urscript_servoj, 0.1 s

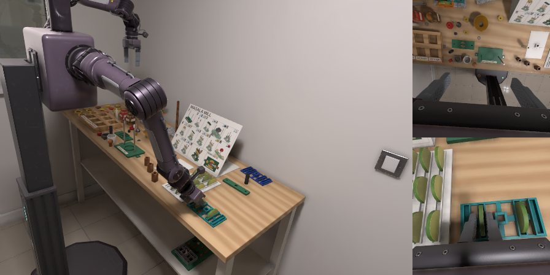R joints 42 87 -110 95 16 -7 89, 376 -499 37, 62 0 -78, 0 -100 0, 17. L joints 156 32 -135 107 -75 49 149, 444 198 494, 0 0 -100, 0 -100 0, 110. Torso joints 932. Base. Camera -267 -1113 721, 66 64 -40, 72 -68 10
servoj([0.7411, 1.5230, -1.9173, 1.6551, 0.2795, -0.1306, 1.5506]) # right
rq_move(216) # right
servoj([2.7180, 0.5570, -2.3530, 1.8592, -1.3069, 0.8579, 2.6029]) # left
rq_move(0) # left
set_torso([0.932])
set_base([0.000, 0.000, 0.0000])

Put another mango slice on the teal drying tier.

servoj([0.7637, 1.5967, -1.8869, 1.7239, 0.2253, -0.1201, 1.5276]) # right
servoj([2.7191, 0.5587, -2.3530, 1.8609, -1.3072, 0.8574, 2.6033]) # left
set_base([0.000, 0.000, -0.0003])
